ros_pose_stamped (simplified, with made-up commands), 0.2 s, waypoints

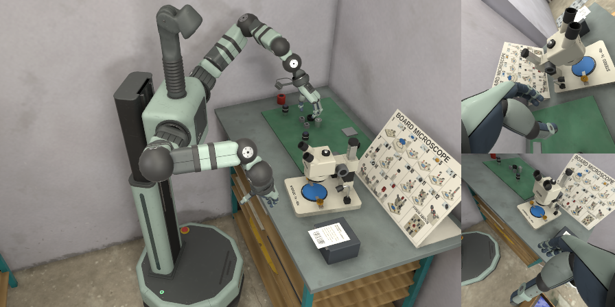R 379 -306 253, -48 5 -88, 71 60 -35, 81, tips 13 -10 103, 18 89 104, 3 90 105, -11 90 102. L 500 191 253, -2 10 -99, -88 48 6, 44, tips 13 -10 105, 20 -66 105, 5 -67 105, -8 -34 55. Base. Camera 527 -1217 1209, -18 75 -64, 98 20 -4
right_pose: {position: {x: 0.3787, y: -0.3065, z: 0.2534}, orientation: {x: -0.437, y: -0.865, z: 0.088, w: 0.232}}
right_gripper: {position: 0.0806}
right_thumb: {thumb_x: 0.0125, thumb_y: -0.0103, thumb_z: 0.1033}
right_index: {index_x: 0.0177, index_y: 0.0890, index_z: 0.1043}
right_middle: {middle_x: 0.0033, middle_y: 0.0895, middle_z: 0.1053}
right_ring: {ring_x: -0.0105, ring_y: 0.0899, ring_z: 0.1022}
left_pose: {position: {x: 0.5003, y: 0.1913, z: 0.2527}, orientation: {x: -0.508, y: 0.860, z: 0.048, w: 0.019}}
left_gripper: {position: 0.0438}
left_thumb: {thumb_x: 0.0131, thumb_y: -0.0104, thumb_z: 0.1046}
left_index: {index_x: 0.0201, index_y: -0.0664, index_z: 0.1053}
left_middle: {middle_x: 0.0053, middle_y: -0.0672, middle_z: 0.1053}
left_ring: {ring_x: -0.0085, ring_y: -0.0337, ring_z: 0.0555}
base: {forward: 0.0000, left: 0.0000, turn_left: 0.000}

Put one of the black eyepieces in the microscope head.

right_pose: {position: {x: 0.3782, y: -0.3061, z: 0.2537}, orientation: {x: -0.437, y: -0.865, z: 0.088, w: 0.232}}
right_thumb: {thumb_x: 0.0125, thumb_y: -0.0102, thumb_z: 0.1033}
right_index: {index_x: 0.0178, index_y: 0.0890, index_z: 0.1043}
right_ring: {ring_x: -0.0106, ring_y: 0.0899, ring_z: 0.1022}
left_pose: {position: {x: 0.4957, y: 0.2467, z: 0.2296}, orientation: {x: -0.598, y: 0.801, z: 0.036, w: 0.014}}
left_gripper: {position: 0.0300}
left_thumb: {thumb_x: 0.0131, thumb_y: -0.0178, thumb_z: 0.1041}
left_index: {index_x: 0.0196, index_y: -0.0633, index_z: 0.1053}
left_middle: {middle_x: 0.0053, middle_y: -0.0634, middle_z: 0.1047}
left_ring: {ring_x: -0.0085, ring_y: -0.0337, ring_z: 0.0544}
base: {forward: 0.0000, left: -0.0001, turn_left: 0.000}
